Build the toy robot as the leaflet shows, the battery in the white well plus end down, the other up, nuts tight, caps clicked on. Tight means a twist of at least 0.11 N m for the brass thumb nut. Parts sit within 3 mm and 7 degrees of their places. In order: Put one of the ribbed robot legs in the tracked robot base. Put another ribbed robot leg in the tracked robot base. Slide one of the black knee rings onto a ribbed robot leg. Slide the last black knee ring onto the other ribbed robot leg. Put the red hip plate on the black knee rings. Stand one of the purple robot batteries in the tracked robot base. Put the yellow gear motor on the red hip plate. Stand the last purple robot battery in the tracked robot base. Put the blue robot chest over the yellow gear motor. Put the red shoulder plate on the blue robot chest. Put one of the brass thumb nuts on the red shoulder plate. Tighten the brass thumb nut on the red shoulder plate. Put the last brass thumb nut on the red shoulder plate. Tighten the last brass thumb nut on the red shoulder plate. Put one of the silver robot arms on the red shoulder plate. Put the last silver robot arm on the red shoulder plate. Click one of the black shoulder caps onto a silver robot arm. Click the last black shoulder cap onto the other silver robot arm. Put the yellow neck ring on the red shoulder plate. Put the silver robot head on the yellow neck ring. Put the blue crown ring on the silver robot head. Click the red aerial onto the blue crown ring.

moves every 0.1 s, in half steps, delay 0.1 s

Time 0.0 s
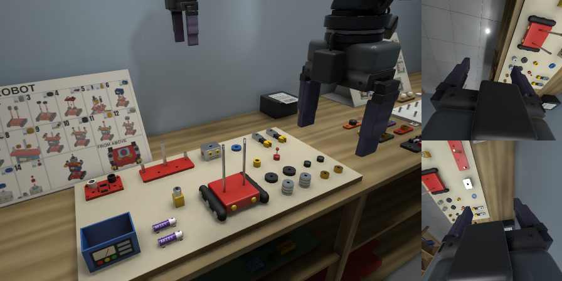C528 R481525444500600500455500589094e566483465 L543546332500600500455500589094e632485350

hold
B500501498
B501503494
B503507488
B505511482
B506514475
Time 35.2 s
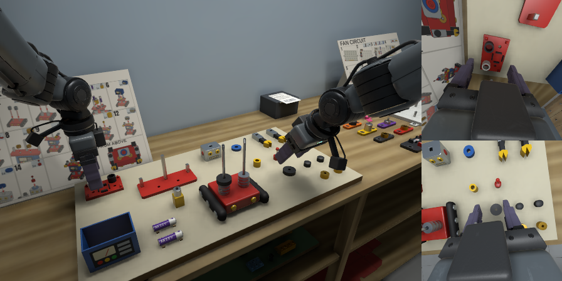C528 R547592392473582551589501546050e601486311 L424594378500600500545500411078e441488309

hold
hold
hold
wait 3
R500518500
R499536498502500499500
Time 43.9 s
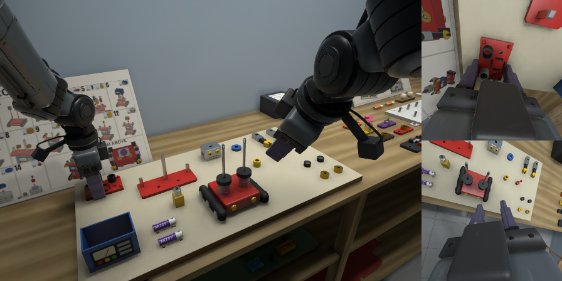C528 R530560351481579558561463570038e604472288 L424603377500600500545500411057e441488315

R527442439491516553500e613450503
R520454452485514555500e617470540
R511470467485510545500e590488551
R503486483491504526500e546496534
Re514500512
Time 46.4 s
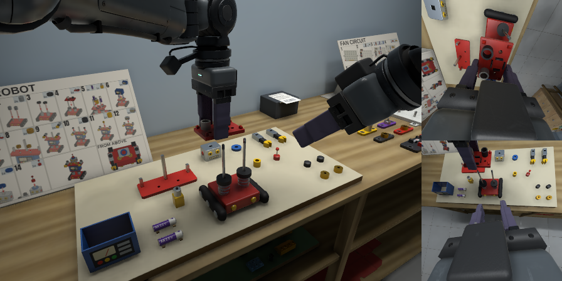C528 R536547338455571555578500563038e632461292 L501559367497600493545495411057e465491290

L525512497
hold
L500500500500500500500
hold
hold
hold
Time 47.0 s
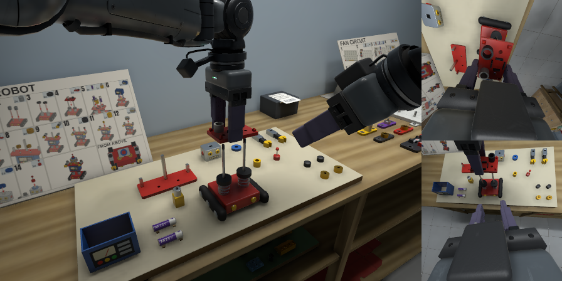C528 R536547338455571555578500563038e632461292 L506561366497600493545495411057e465492293

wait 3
L500502500
L499506498
L497510500
L497512500
L499510498
L500510500
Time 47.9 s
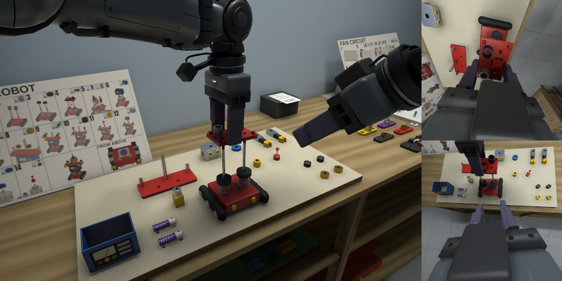C528 R536547338455571555578500563038e632461292 L505563366497600493545495411057e464492294

L501510502
L501510504
L500510503
L500510503500500500500
L500510503
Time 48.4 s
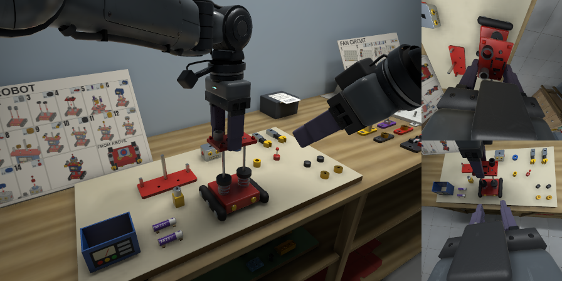C528 R536547338455571555578500563038e632461292 L505566366497600492545494411057e463492295

L500508503504500499500
L500506500508500497500
L500504500
hold
hold
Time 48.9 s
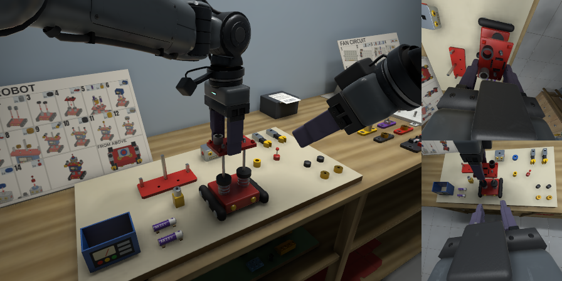C528 R536547338455571555578500563038e632461292 L505568366498600495545497411057e460492295

hold
L500526500504500499500
L500552500509500499500
L500562500508500497500
L499564498
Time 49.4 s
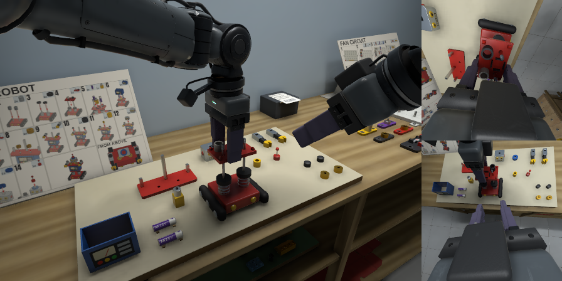C528 R536547338455571555578500563038e632461292 L505574366499600499545499411057e456491298

L500548500
L500526500
L500512500
hold
hold
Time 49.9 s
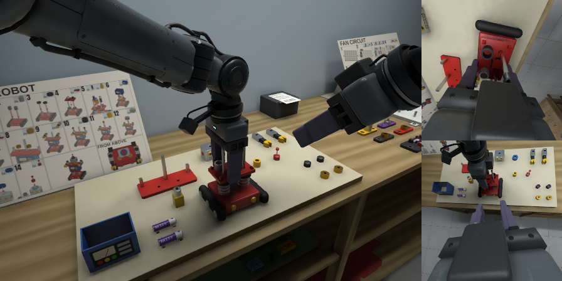C528 R536547338455571555578500563038e632461292 L505585366500600500545500411057e454491303

L500500500
hold
hold
L500500500
L500500500500500500510
L500500500500500500509
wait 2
L500498500
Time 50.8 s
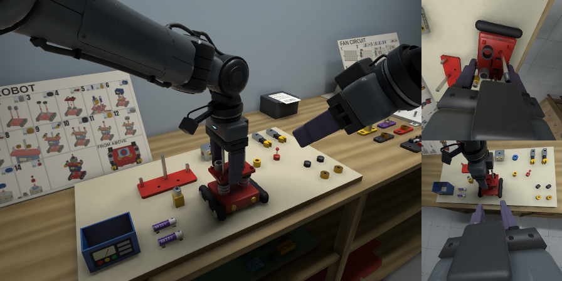C528 R536547338455571555578500563038e632461292 L505585366500600500545500411067e454492303

L500478500
L499454498
L502428499
L502410499498500501460
L486434483497500507500
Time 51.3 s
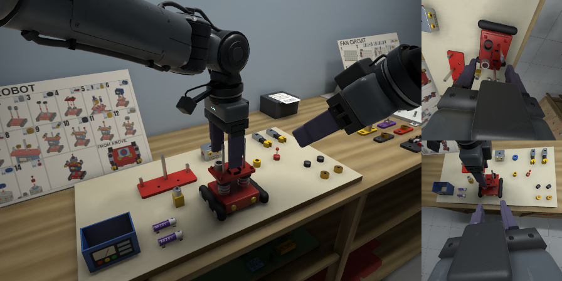C528 R536547338455571555578500563038e632461292 L505572366500600500545500411059e454491298

L464476464495500513500
L448520448490500520500
L447552442488500521500
L444566439488500521500
L441568439488498521500
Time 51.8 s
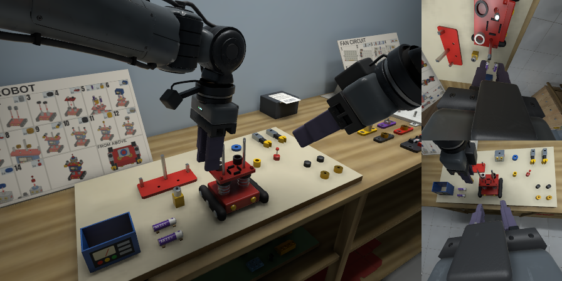C528 R536547338455571555578500563038e632461292 L494574354485599492545500411026e449489293

L443568437490498520500
L447566440490500520500
L457562454492500516500
L473556473494500509500
L489534488
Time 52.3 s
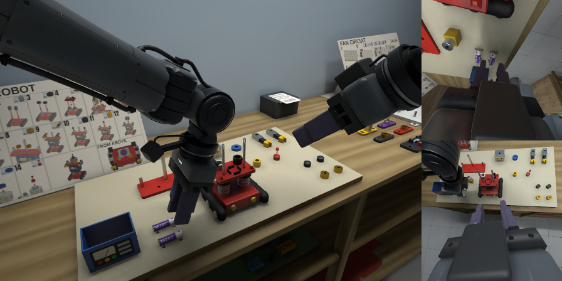C528 R536547338455571555578500563038e632461292 L480592339468593483546500411026e443488299

L498512497
L502500499500500500500
hold
hold
L500500500
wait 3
L500518500
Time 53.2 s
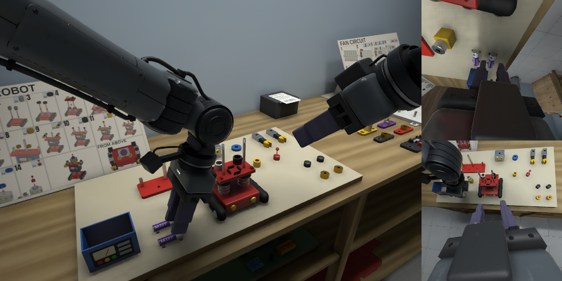C528 R536547338455571555578500563038e632461292 L479595338467593483546500411026e444489300

L500532500
L501530502
L498520501
L498510501
hold
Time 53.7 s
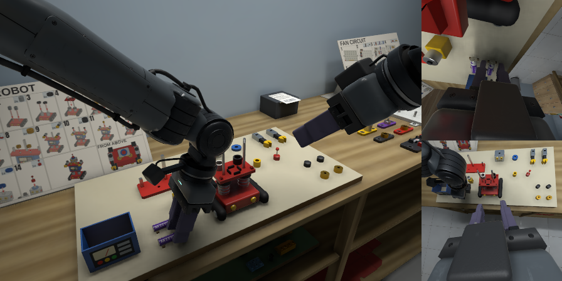C528 R536547338455571555578500563038e632461292 L479601338467593483546500411026e446490304

hold
L500500500501500502481
hold
hold
hold
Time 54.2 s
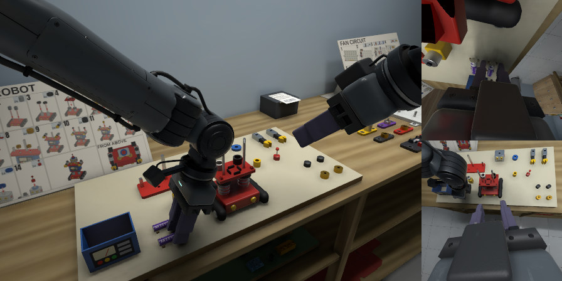C528 R536547338455571555578500563038e632461292 L479602338466593483546501411021e446490304

hold
hold
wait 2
L504476502500500497500
L509450506503500490500
L520434520508502477500
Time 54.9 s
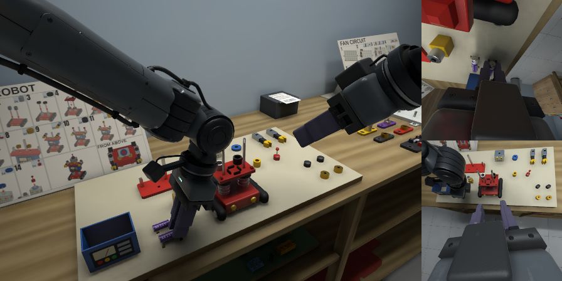C528 R536547338455571555578500563038e632461292 L480598338468593484546500411013e445489303

L533424536513504464500
L539420544516506457500
L540418545516506454500
L542416549518504453500
L544416547520504452500e531496458
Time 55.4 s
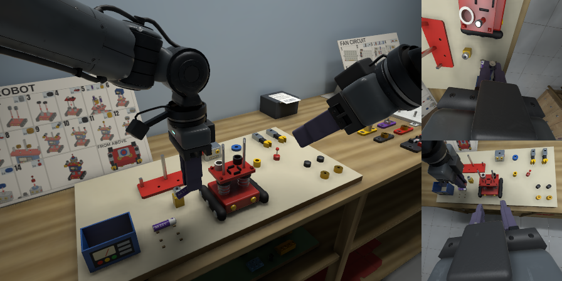C528 R536547338455571555578500563038e632461292 L489576349504600497541496409013e441485286

L543414546518506453500e525500480
L540414545518506453500e515504497
L543418546517506448500e505506507
L546432548518506446500
L548472550519506444500
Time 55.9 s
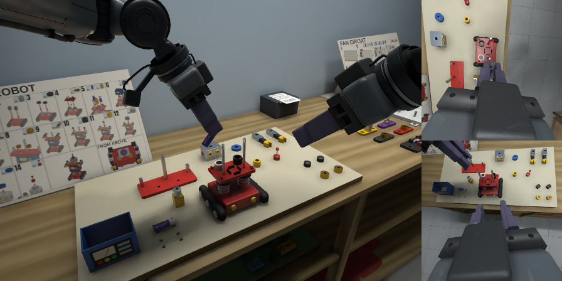C528 R536547338455571555578500563038e632461292 L501553361549586512533495406013e446485280

L545514549521506446500
L539548544520504452500
L532568538515504460500
L520568525510502473500
L509554513505500487500
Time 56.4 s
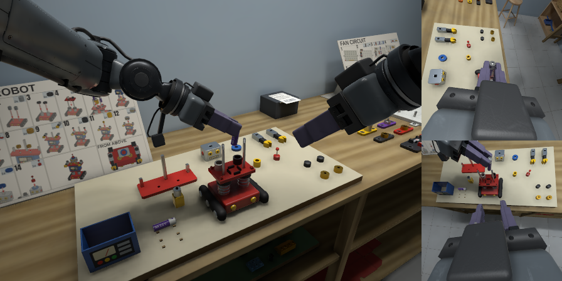C528 R536547338455571555578500563038e632461292 L512562373582554520526496404013e450489292

L504532502
L501510502
hold
hold
hold
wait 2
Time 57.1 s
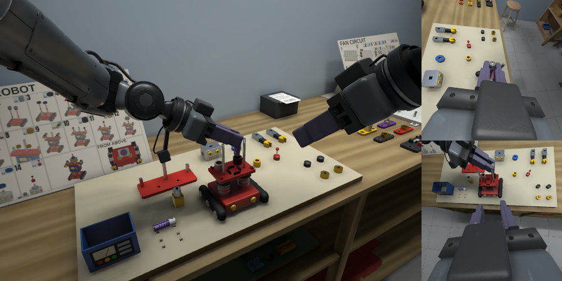C528 R536547338455571555578500563038e632461292 L513568373584551521526497404013e451491299

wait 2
L500504500
L501508502501500502500
L501508502
L501508502
L501508502
L502506503
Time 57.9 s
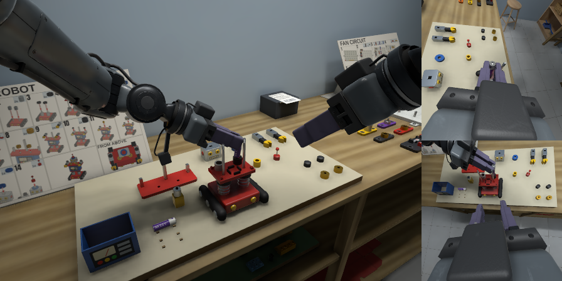C528 R536547338455571555578500563038e632461292 L513570374583551521526497403013e451491300

L501504502502500496500
L497504500505500489500
L496504498507500485500
L498506497508500487500
L496506498505500489500
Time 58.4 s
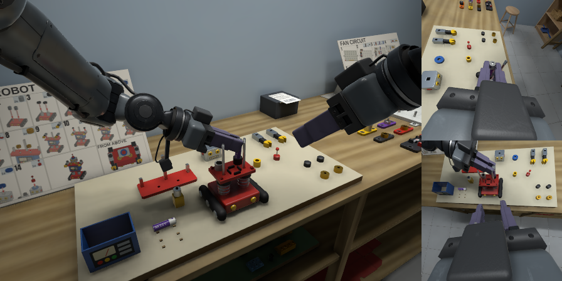C528 R536547338455571555578500563038e632461292 L513571374587545522526498403013e451491303

L496506498504500492500
L497508500
L500512500
L500510500
hold
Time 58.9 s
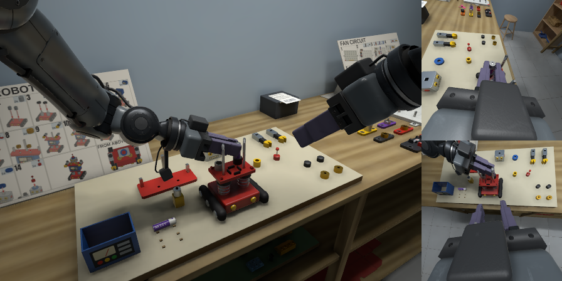C528 R536547338455571555578500563038e632461292 L512574373589539524526500403013e451491308

L500502500
hold
hold
L500502500500500500510
L500502500500500500504
hold
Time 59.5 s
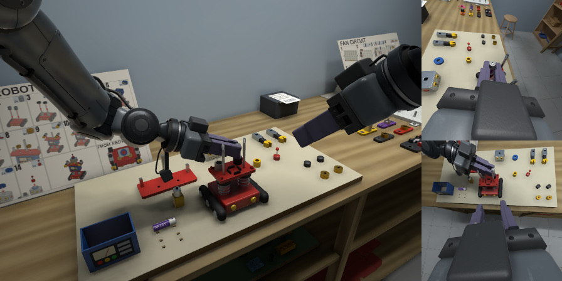C528 R536547338455571555578500563038e632461292 L512574373589538524526500403013e451491309

hold
hold
hold
L499490498
L493468497
